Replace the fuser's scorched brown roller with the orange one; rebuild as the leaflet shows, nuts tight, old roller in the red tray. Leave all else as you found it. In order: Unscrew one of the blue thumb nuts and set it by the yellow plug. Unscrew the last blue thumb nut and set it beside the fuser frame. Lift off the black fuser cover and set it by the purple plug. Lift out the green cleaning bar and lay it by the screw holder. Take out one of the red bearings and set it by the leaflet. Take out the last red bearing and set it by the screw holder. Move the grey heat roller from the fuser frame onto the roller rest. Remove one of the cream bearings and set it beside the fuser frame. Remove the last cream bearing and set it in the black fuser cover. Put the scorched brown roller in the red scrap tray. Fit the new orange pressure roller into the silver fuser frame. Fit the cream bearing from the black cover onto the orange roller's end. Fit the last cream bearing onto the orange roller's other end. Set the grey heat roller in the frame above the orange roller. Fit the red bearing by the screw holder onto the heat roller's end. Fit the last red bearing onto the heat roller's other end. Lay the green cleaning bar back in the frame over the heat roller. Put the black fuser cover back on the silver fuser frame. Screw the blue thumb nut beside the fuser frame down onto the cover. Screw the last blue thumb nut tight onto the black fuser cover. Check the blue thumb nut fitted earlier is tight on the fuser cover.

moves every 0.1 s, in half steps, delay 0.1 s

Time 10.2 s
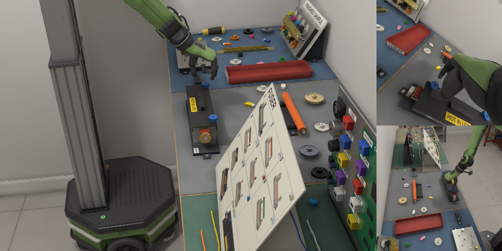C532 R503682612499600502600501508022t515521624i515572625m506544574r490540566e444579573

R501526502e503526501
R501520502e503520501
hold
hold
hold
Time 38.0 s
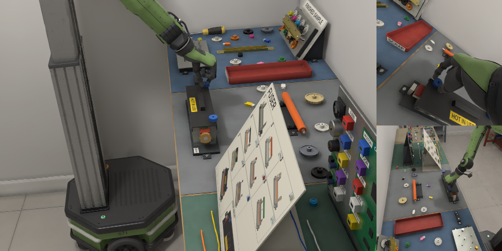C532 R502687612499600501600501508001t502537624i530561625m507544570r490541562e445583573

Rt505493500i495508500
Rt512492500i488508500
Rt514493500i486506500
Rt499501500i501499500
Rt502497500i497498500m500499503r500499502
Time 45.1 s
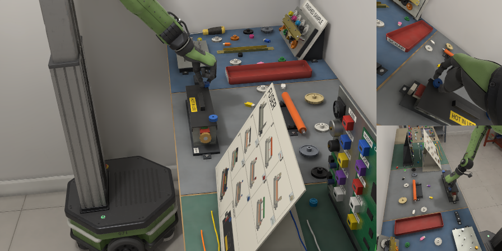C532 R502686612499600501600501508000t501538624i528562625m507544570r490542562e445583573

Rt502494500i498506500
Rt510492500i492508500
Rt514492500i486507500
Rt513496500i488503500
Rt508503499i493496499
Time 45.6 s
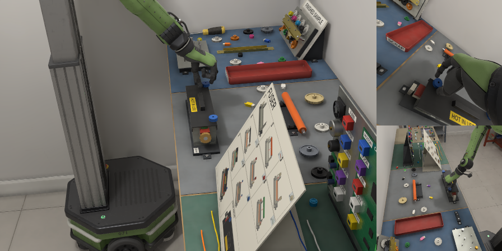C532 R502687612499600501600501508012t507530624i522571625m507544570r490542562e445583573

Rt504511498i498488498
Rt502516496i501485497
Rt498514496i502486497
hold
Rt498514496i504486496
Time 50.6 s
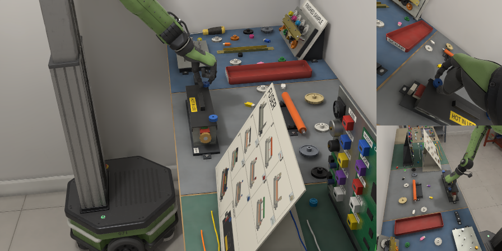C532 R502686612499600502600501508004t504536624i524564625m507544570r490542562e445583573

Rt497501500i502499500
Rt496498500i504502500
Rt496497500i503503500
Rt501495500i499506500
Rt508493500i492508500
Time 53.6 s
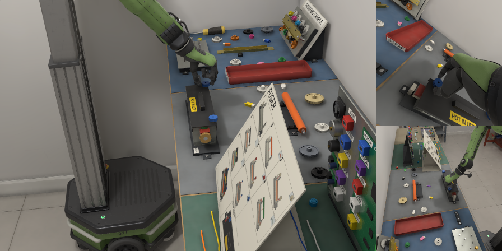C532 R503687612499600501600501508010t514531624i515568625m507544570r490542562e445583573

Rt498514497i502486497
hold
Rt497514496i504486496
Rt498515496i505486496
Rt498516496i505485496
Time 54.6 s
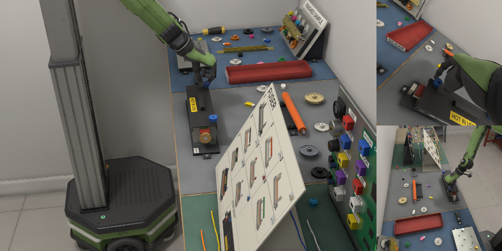C532 R502686612499600501600501508001t502538624i527562625m507544570r490542562e445583573

Rt495498500i504502500
Rt497497500i503504500
Rt502494500i498506500
Rt510492500i491508500
Rt514492500i486507500
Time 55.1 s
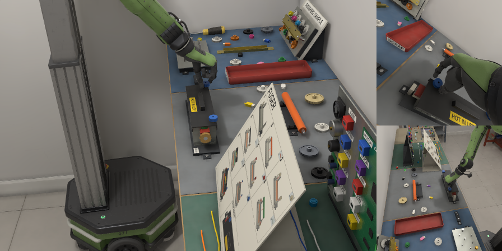C532 R503687612499600501600501508006t500534624i529567625m507544570r490542562e445583573

Rt513496500i488503500
Rt508503499i493496499
Rt504511498i498488498
Rt502515496i501484497
Rt498514496i502486497
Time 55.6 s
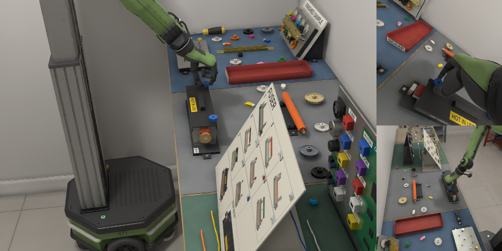C532 R503687612499600501600501508009t514532624i515568625m507544570r490542562e445583573

hold
Rt498514496i504486496
Rt498515496
Rt498516496i505486496
Rt498517497i504485496
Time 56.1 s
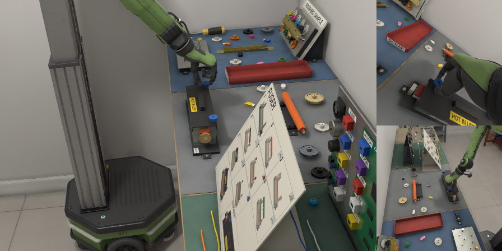C532 R503687612499600502600501508008t511533624i518567625m507544570r490542562e445583573

Rt499517497i504485496
Rt501517497i502485496
Rt503516497i500485496
Rt497502500i502498500
Rt496499500i504502500
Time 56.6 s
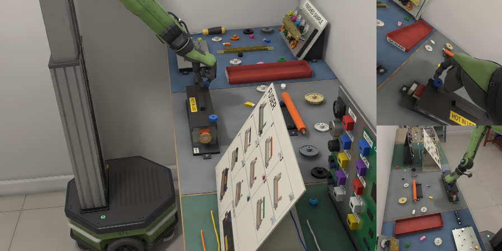C532 R502687612499600501600501508000t502538624i528561625m507544570r490542562e445583573

Rt496497500
Rt500496500i500505500
Rt507493500i494507500
Rt513492500i488508500
Rt514493500i486505500
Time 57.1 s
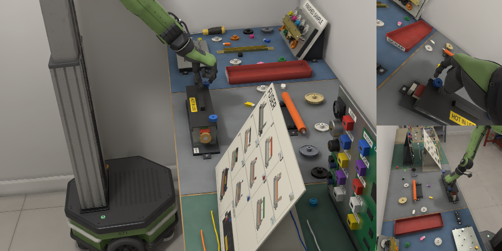C532 R503687612499600501600501508008t503533624i527568625m507544570r490542562e445583573

Rt510499500i491500500
Rt505508498i496492499
Rt502515497i500485498
Rt499515497i502485497
Rt498513497
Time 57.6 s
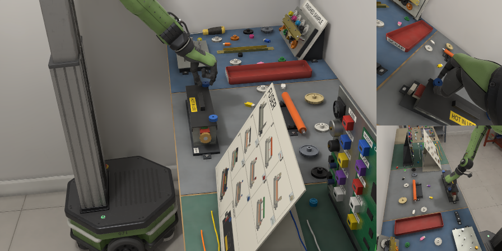C532 R502687612499600502600501508008t514532624i515567625m507544570r490542562e445583573

Rt498514496i503486496
Rt498514496i504486496
Rt498515496i504486496
R500500500t498516496i504485496
Rt499517497i503485496
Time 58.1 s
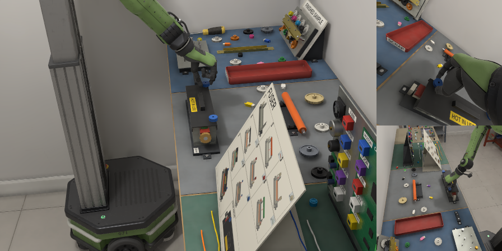C532 R502687612499600502600501508007t509533624i520566625m507544570r490542562e445583573

Rt500517497i502485496
Rt502517497i501485496
Rt497503500i503497500
Rt497500500i504500500
Rt496498500i505502500
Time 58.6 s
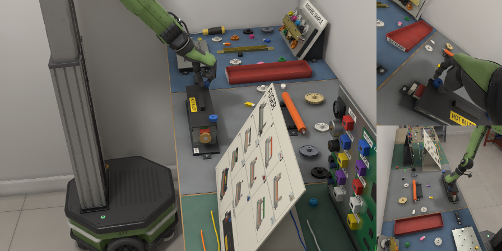C532 R502686612499600501600501508001t501537624i528562625m507544570r490542562e445583573

Rt498497500i502503500
Rt504494500i497506500
Rt511492500i490508500
Rt515493500i486507500
Rt511497500i488502500
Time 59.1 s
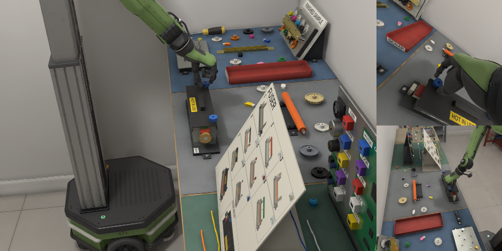C532 R502687612499600501600501508011t506531625i524570625m507544570r490542562e445583573

Rt507505499i494495499
Rt503512497i499487497
Rt502516496i501485497
Rt498514496i502486497
hold
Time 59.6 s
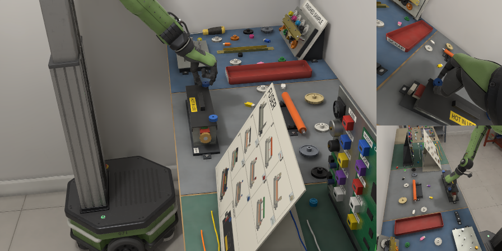C532 R502687612499600502600501508008t514532624i515567625m507544570r490542562e445583573

Rt498514496i504486496
Rt498515496i504486496
Rt498516496i505486496
Rt498517497i504485496
Ri503485496
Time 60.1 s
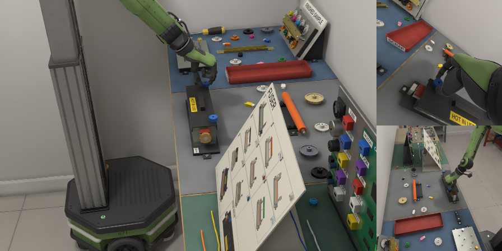C532 R502687612499600502600501508006t508534624i521566625m507544570r490542562e445583573

Rt501517497i501485496
Ri499486496
Rt497502500i503499500
Rt496499500i504502500
Rt496497500i503503500
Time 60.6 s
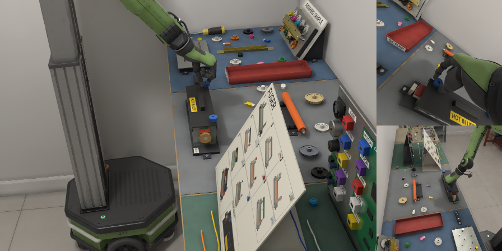C532 R502686612499600501600501508001t501538624i528562625m507544570r490542562e445583573

Rt501495500i499506500
Rt508492500i492508500
Rt514492500i487508500
Rt514494500i487505500
Rt509501499i492498499
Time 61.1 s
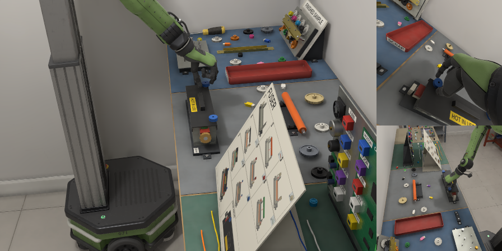C532 R502687612499600501600501508013t509529624i520571625m507544570r490542562e445583573

Rt504510498i497490499
Rt502516497i501484498
Rt498514497i502485498
Rt498513497i503486497
Rt497514496
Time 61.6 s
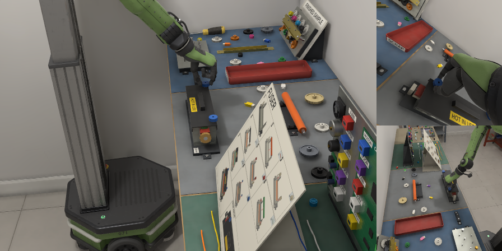C532 R502686612499600502600501508008t514532624i515567625m507544570r490542562e445583573

Ri504486496
Rt498515496i504486496
Rt498516497i504485496
Rt499517497i503485496
Rt501517497i502485496
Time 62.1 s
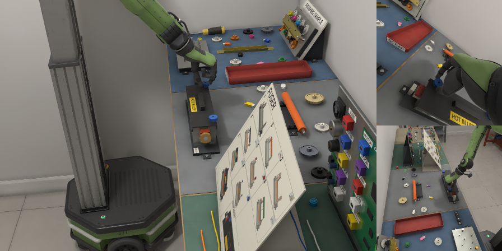C532 R502686612499600502600501508005t506534624i522565625m507544570r490542562e445583573

Rt503517497i500485496
Rt497503500i503498500
Rt496500500i504501500
Rt496498500i505503500
Rt499497500i501504500
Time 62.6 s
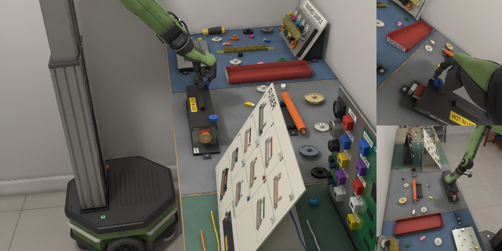C532 R502686612499600501600501508001t499537624i529562625m507544570r490542562e445583573

Rt506493500i495507500
Rt512492500i488508500
Rt515493500i486506500
Rt511498499i490501499
Rt506506499i495493499
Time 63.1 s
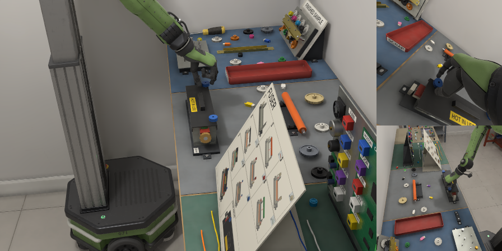C532 R502687612499600501600501508014t511529625i518572625m507544570r490542562e445583573

Rt503513497i500486497
Rt502515496i502485497
Rt498514496i502486497
hold
Ri502487497
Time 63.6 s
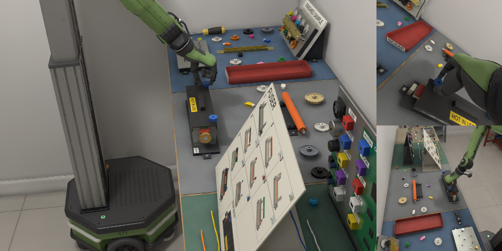C532 R503687612499600502600501508008t514532624i515567625m507544570r490542562e445583573

Ri503487496
Rt499514496
Ri503486496
hold
hold
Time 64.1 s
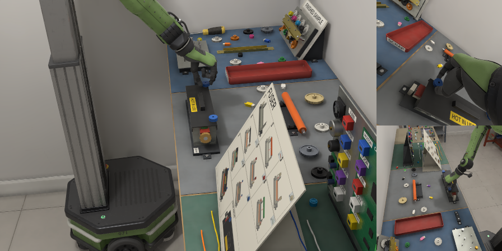C532 R503687612499600502600501508008t510533624i518567625m507544570r490542562e445583573

hold
Rt503509498i501491498
Rt501501500i501499500
Rt499496500i502505500
Rt499496500i500505500
Rt501496500i498504500
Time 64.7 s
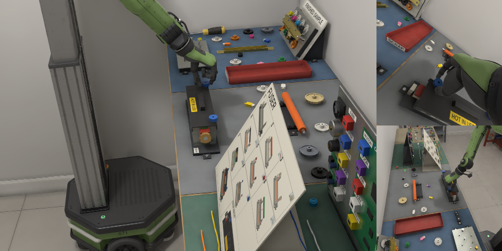C532 R503687612499600501600501508011t510531624i520569625m507544570r490542562e445583573

Rt504498500i496502500
Rt505499500i495501500
Rt499500500i501500500
Rt500498500i499498500m500500502r500499501
Rt502496500i499497500m499499504r500499504
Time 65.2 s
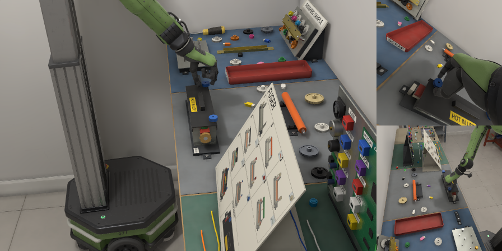C532 R502687612499600501600501508015t512528624i517572625m507544570r490542562e445583573

hold
Rt503504500i499497500
Rt501504500i500496500m500500501
Ri500496500
Rt500503500i500501500
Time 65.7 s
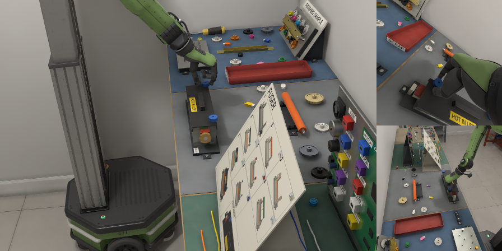C532 R503687612499600501600501508012t515529624i515569625m506543574r490541566e445583573

Rt500503500i500501500
hold
Rt500503500
Rt500502499i500496499m500500499
Rm500500497r500500498
Rt500502499i500496499r500500497
Rm500500497
Rm500500498r500500498
hold
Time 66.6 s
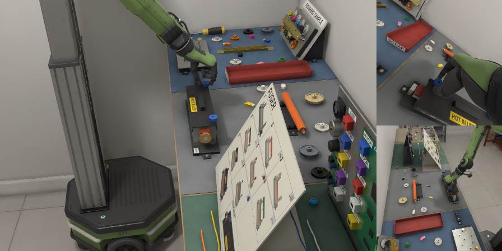C532 R503687612499600502600501508010t515531624i515568625m506544570r490541562e445583573

Rm500500499
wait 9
Rt500501500i500499500m500500501r500500501
Rt500496500i500504500m500500502r500500502
Rt500495500i500505500m500500503r500500503
Rt501496500m500500503r500500503
Ri499502500m500501503r500500503
Rt502499500m500501503
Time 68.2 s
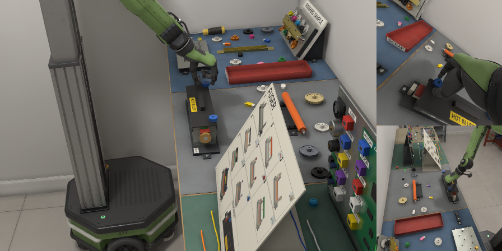C532 R502687612499600502600501508017t516527624i515573625m506543573r490540565e445583573

Rt501501500i499499500r500500502
Rt501503500i500497500
Rt500506499i500493499m500500501
Rt500508499i501492499m500500501r500500501
Rt499506499i501493499
Rt498504500m500500501
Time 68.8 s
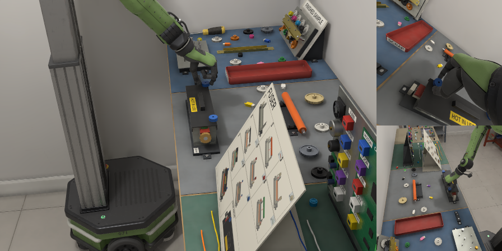C532 R503687612499600501600501508010t517531623i515569625m506544576r490540568e445583573

Rt496504499i502495499
Rt494505499i504495499r500500501
Rt493506499i507494499
Rt492507499i507493499
Rt493508499i507492499m500501501
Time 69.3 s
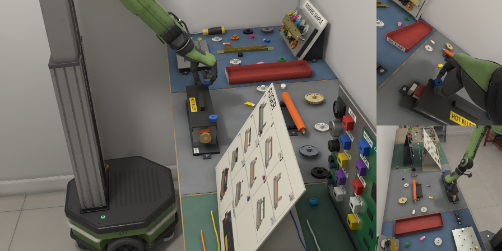C532 R502686612499600502600501508009t512532624i519567625m506544576r490540569e445583573

Rt494509499i504492499
Ri503493499
Rt496503500i503499500
Rt496499500i505502500
Rt496498500i504503500
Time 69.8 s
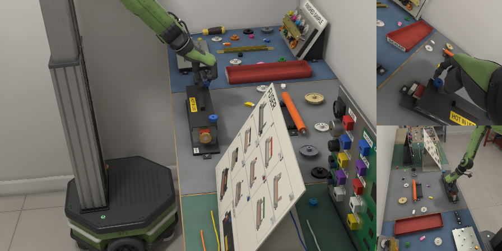C532 R502686612499600501600501508002t501537624i528561625m506545577r490540569e445583573

Rt500495500i500506500
Rt508492500i493508500
Rt515491500i486508500
Rt517494500i485505500
Rt511499499i489500500
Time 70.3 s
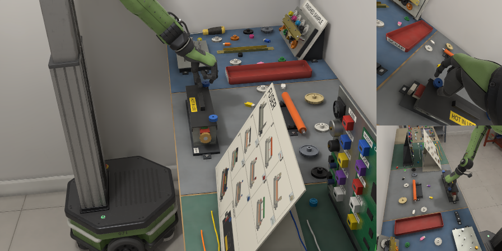C532 R503687612499600501600501508013t506530624i525571625m506545577r490540569e445583573

Rt505504499i495496500
Rt501507499i499492500
Rt499507500i501492500
hold
Rt498504500i501496499
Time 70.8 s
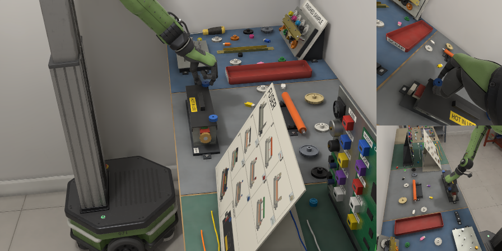C532 R503687612499600502600501508010t517531624i515568625m507545577r490540569e445583573

Rt497504499i502496499
Rt497504499i504495499
Rt496505499i504495499
Rt496505499i504495499
Rt496505499i503495499
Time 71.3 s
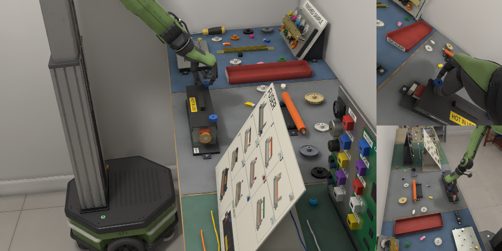C532 R503686612499600502600501508010t512532624i518568626m506545577r490540569e445583573

Rt497506499i503495499
Rt498501500i503499500
Rt498498500i503502500
Rt498496500i503504500
Rt499496500i501504500
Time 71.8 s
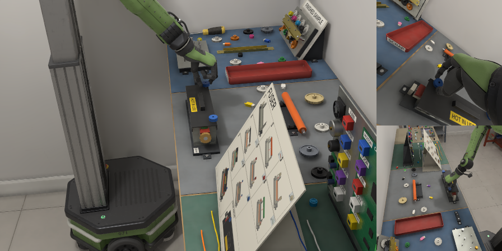C532 R502687612499600501600501508009t507532624i524567625m506545577r490540569e445583573

Rt503496500i496504500
Rt508497500i492503500
Rt510498500i490502500
Rt508500500i493500500
Rt504503499i497497499
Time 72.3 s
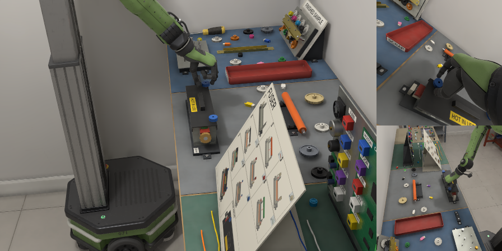C532 R502687612499600501600501508017t513527624i518572626m506545577r490540569e445583573

Rt502506499i500493499
Rt501508499i501492499
Rt499506500
hold
hold
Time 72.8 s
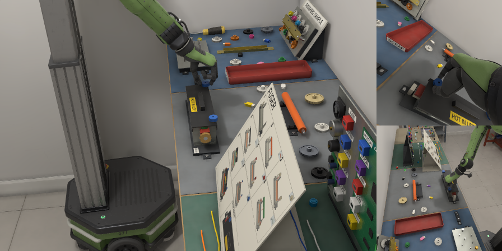C532 R503687612499600502600501508010t517531624i515568625m507545577r490540569e445583573

Rt499504499
Rt498504499i501496499
Ri502496499
hold
Rt499504499
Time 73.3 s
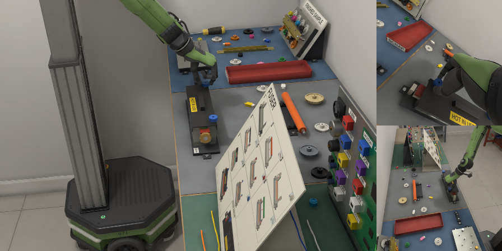C532 R502686612499600502600501508010t515532624i516568625m507545577r490540569e445583573

hold
Rt499498500i500501500
Rt499495500i500504500
Rt500495500i501505500
Ri500504500
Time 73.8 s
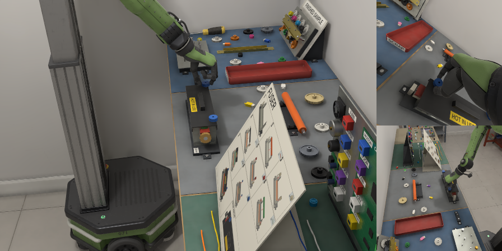C532 R503687612499600501600501508014t513529624i517570625m506545577r490540569e445583573

Rt502498500i498502500
Rt503499500i497500500
Rt503499500
Rt502502500i499497500
Rt501506499i500494500
